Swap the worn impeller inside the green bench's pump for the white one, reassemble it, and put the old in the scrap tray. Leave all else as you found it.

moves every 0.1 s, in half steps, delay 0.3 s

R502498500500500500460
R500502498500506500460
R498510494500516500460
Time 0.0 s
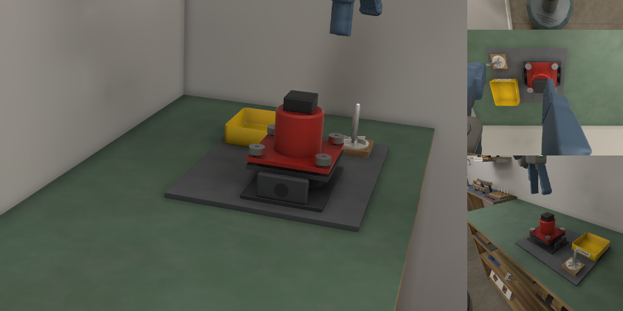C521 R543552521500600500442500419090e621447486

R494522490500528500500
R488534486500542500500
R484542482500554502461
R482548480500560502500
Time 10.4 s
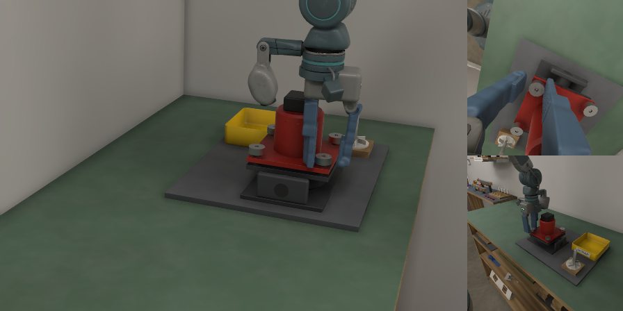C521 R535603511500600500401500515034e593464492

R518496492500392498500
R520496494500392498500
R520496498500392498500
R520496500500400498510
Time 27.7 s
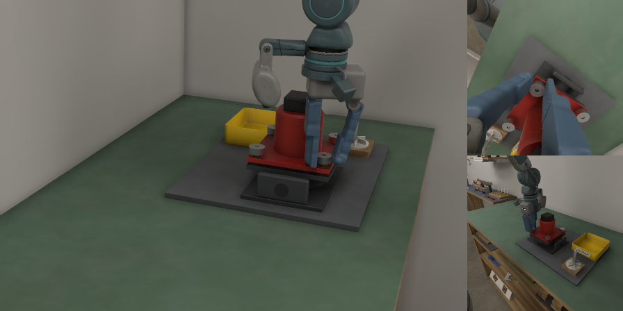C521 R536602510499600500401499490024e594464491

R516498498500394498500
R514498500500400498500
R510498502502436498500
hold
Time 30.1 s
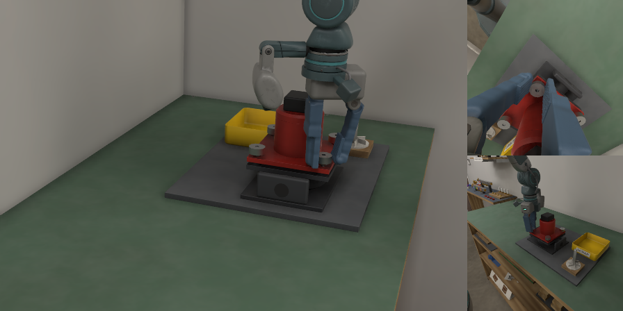C521 R536602510500600500402500480024e594464491

R516496498500394498500
R514496500500402500510
R510496498500438498500
R504496494500484498500
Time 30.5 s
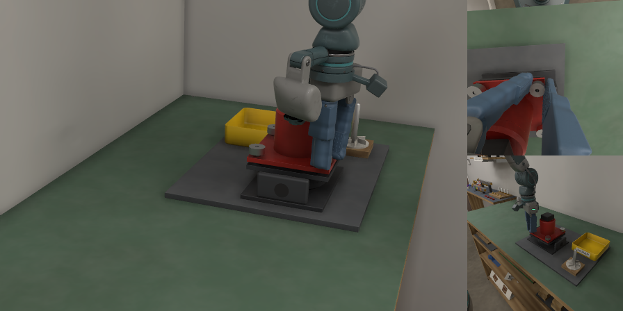C521 R538602509500600500445500416024e595463491

R496496496500540500500
R490498500500584500500
R488498502500604500500
R488498504500606500500
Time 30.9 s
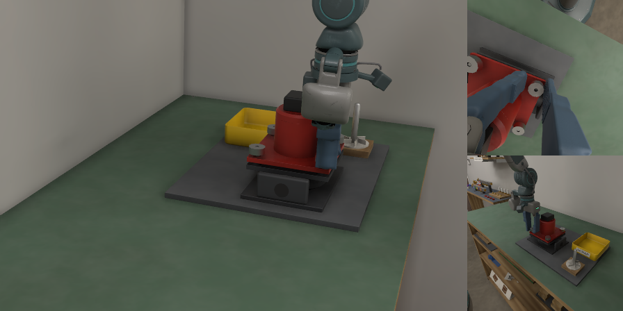C521 R539602508500600500475500403034e595462490

R490498508500606500500
R492498512500606500500
R494498514500606500500
R498496512500598500466
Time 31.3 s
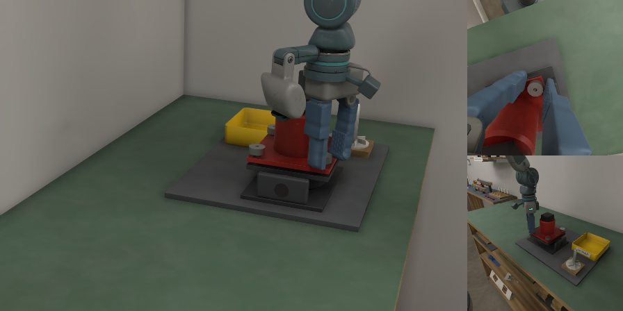C521 R536602509500600500416500446034e594463490

R504496506502562500500
R508496502502516502500
R508498496500460502500
R508498492500416500500
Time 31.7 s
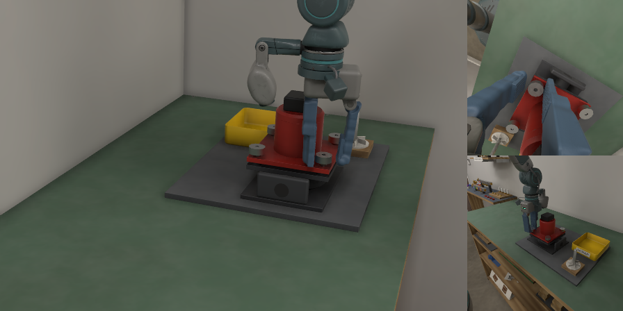C521 R535602511501600499401501516034e593464492

R510498490500396498500
R512498492500394498500
R514498494500394498500
R514498496500394498500
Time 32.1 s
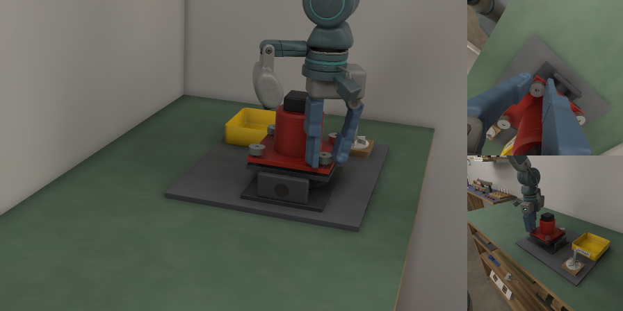C521 R536602510500600500402500480024e594464491

R516498498500394498500
R514498500500402500510
R510498498500438500500
R504498496500484498500
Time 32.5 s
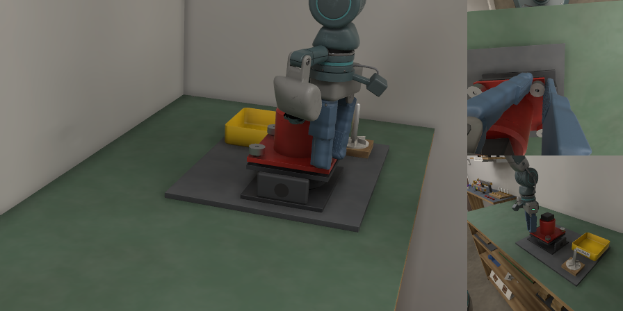C521 R538602509500600500445500416024e595463491

R496496496500540498500
R490496498500584500500
R488498502502602500500
R488498506500606500500
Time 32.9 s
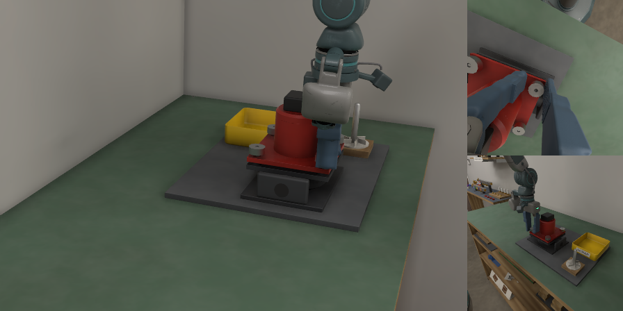C521 R539602508500600500474500403034e596462490

R490498508500606500500
R492498510500606500500
R494498512500606500500
R498496512500600500466
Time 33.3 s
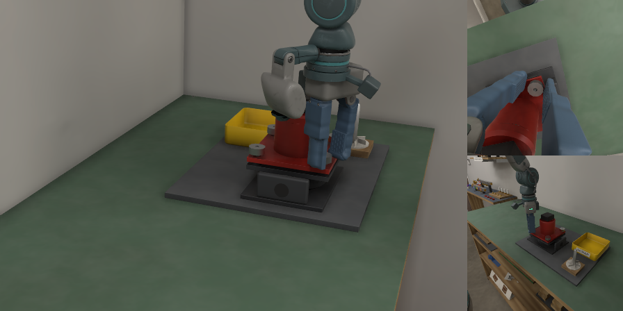C521 R536602509500600500416500446034e594463490

R504496508500562500500
R506496502502516502500
R508498496502460502500
R510498490500416500500
